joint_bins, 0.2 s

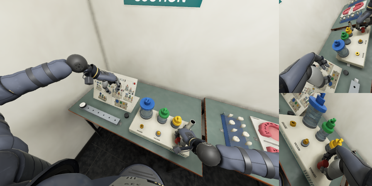R joints 62 62 -111 140 6 -68 90, 345 -182 875, 0 0 -100, 98 19 0, 18, tips 16 31 123, 25 63 125, 8 65 125, -10 40 59, -21 40 54. L joints 84 72 -80 117 94 -58 -6, 479 241 1082, 0 0 -100, -64 76 0, 26, tips 15 -26 124, 24 -67 125, 6 -67 126, -10 -40 66, -21 -39 60. Torso joints 760. Base. Camera 128 15 1472, 67 13 -73, 19 -98 0

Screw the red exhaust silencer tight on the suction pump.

111 102 145 127 136 60 184 9 126 119 135 129 133 131 129 133 131 128 128 127 128 128 127 128 128 128 129 128 128 128 69 128 128 128 128 128 128 128 128 128 128 128 128 128 128 128 128 128 128 128
